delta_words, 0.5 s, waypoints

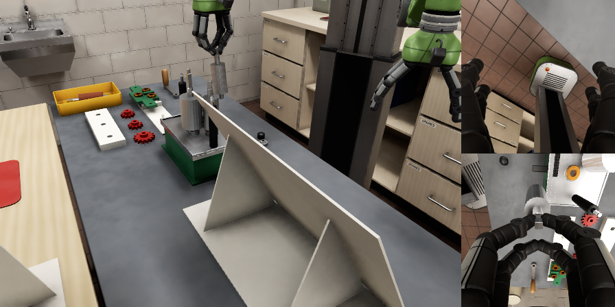R -48 238 928, 0 100 0, -83 0 -56, 2, tips 18 -8 146, 18 10 147, -18 4 145, -18 -5 145. L 368 285 643, 0 100 0, -93 0 37, 126, tips 18 74 147, 18 -74 147, -18 -74 147, -18 74 147. Base. Camera 1345, 0 52 85, 100 1 0

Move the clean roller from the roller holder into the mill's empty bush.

R left 42 down 11 near 55 tipaway 0 close 2t500530481i501455464m500462469r500539469 L left 1 down 1 near 2 tipaway 0 B500500500
